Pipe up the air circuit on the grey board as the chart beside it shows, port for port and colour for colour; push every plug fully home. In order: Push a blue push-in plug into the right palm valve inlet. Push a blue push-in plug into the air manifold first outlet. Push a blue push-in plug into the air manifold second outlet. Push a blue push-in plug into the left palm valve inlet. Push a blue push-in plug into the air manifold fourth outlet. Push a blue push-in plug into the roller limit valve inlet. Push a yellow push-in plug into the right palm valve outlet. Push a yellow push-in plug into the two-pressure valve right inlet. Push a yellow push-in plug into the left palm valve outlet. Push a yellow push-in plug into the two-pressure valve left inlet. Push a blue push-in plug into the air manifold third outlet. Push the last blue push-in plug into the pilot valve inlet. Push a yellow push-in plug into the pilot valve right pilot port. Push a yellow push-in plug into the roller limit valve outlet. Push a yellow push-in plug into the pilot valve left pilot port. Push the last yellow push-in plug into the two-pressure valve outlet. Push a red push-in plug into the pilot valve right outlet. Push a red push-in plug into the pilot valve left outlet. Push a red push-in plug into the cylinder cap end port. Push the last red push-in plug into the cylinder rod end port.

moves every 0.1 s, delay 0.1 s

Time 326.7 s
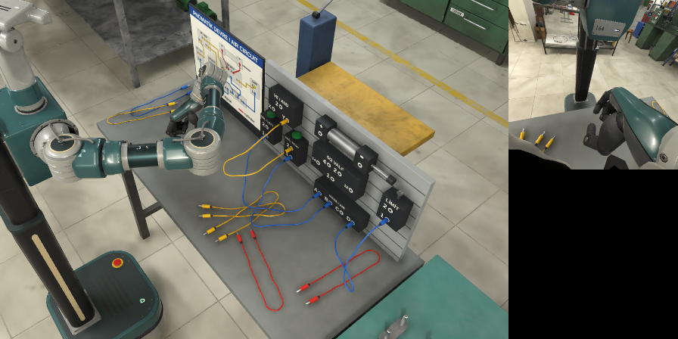C548 R444760525510591460401504486011t517529606i517565608m506544574r490540566l479539560e465715472

R479509506500465500500
R480508506500465500500
R481507506499465500500
R481507506499465500500e481436538
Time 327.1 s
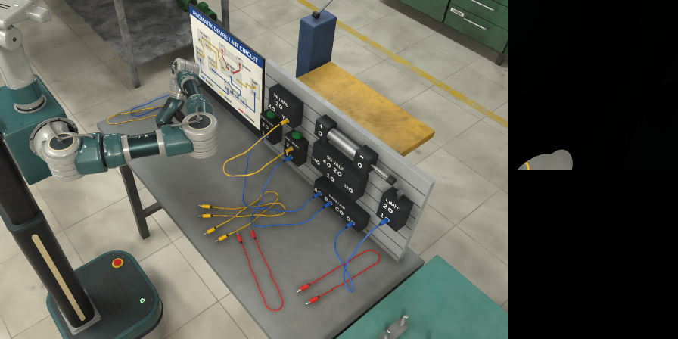C548 R437763528528591470421504439011t517529606i517565608m506544574r490540566l479539560e462714484

R482508509499465500500
R485508513500465499500
R488513523499466500500
R493514532499467500500
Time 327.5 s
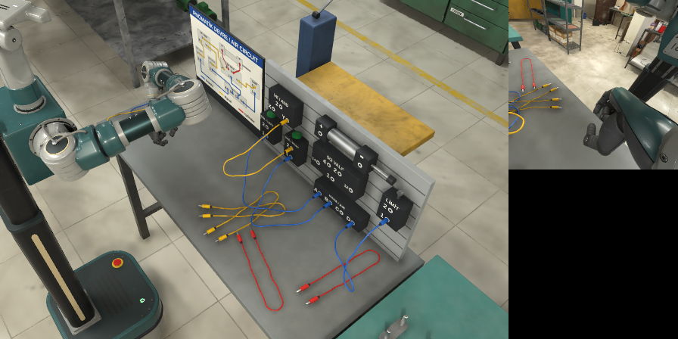C548 R430767532540590486461503408011t517529606i517565608m506544574r490540566l479539560e455699499

R496517542499468500500
R498518547500469499500
R500517545500473498500
R500514538500477499500e485511520
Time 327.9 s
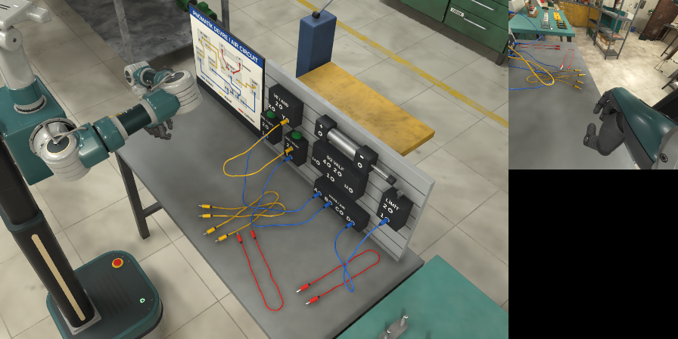C548 R429774549543590504507501400011t517529606i517565608m506544574r490540566l479539560e447702514

R500510527500484499500e491512512
R500506517501490499500e496511506
Re499507502
R500500502
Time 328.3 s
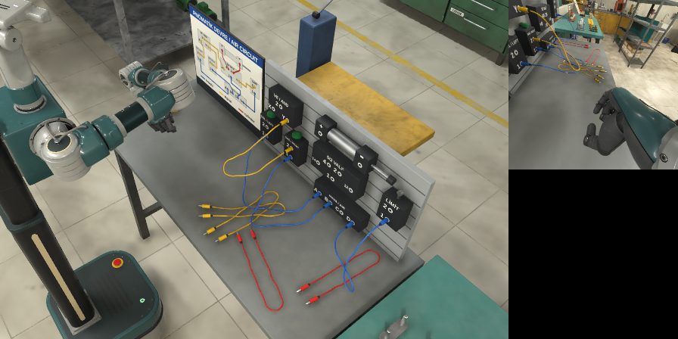C548 R429779563542590514532500405011t517529606i517565608m506544574r490540566l479539560e442707520

R500500500500500500500
hold
hold
hold
